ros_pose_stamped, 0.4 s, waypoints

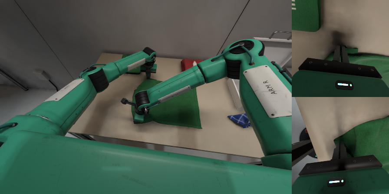R 399 98 844, 1 19 -98, 100 1 1, 2. L 757 79 832, 4 0 -100, 1 -100 0, 5. Base. Head 8 55. Camera 129 11 1473, 56 8 -82, 14 -99 0
right_pose: {position: {x: 0.3990, y: 0.0976, z: 0.8443}, orientation: {x: -0.700, y: -0.707, z: -0.070, w: 0.064}}
right_gripper: {position: 0.0024}
left_pose: {position: {x: 0.7566, y: 0.0788, z: 0.8323}, orientation: {x: -1.000, y: -0.004, z: -0.022, w: 0.002}}
left_gripper: {position: 0.0046}
base: {forward: 0.0000, left: 0.0000, turn_left: 0.000}
head: {pan: 0.139, tilt: 0.960}

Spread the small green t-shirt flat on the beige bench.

right_pose: {position: {x: 0.3735, y: 0.0638, z: 0.9043}, orientation: {x: -0.697, y: -0.704, z: -0.099, w: 0.093}}
right_gripper: {position: 0.0010}
left_pose: {position: {x: 0.7805, y: 0.0519, z: 0.8923}, orientation: {x: -0.996, y: -0.004, z: -0.089, w: 0.004}}
left_gripper: {position: 0.0000}
base: {forward: -0.0004, left: 0.0003, turn_left: 0.000}
